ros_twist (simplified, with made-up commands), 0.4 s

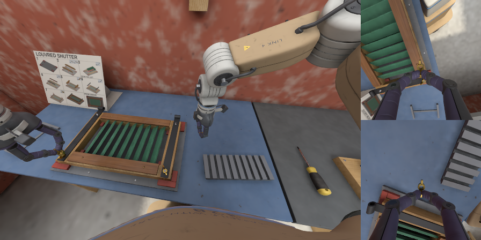R 385 -124 96, 0 0 -100, -99 -13 0, 0, tips 0 -7 145, 0 7 146. L 306 361 186, 4 -3 -100, -87 50 -5, 0, tips 0 7 145, 0 -7 146. Base. Camera 97 -6 529, 64 -7 -76, -10 -99 0

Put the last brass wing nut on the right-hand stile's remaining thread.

right_twist: {linear: {x: 0.001, y: 0.000, z: 0.013}, angular: {x: 0.00, y: 0.00, z: 0.00}}
right_gripper: {position: 0.001}
right_thumb: {thumb_x: 0.000, thumb_y: 0.000, thumb_z: 0.000}
right_index: {index_x: 0.000, index_y: 0.000, index_z: 0.000}
left_twist: {linear: {x: 0.000, y: 0.000, z: 0.000}, angular: {x: 0.00, y: 0.00, z: 0.00}}
left_gripper: {position: 0.000}
left_thumb: {thumb_x: 0.000, thumb_y: 0.000, thumb_z: 0.000}
left_index: {index_x: 0.000, index_y: 0.000, index_z: 0.000}
cmd_vel: {linear: {x: 0.000, y: 0.000}, angular: {z: 0.000}}
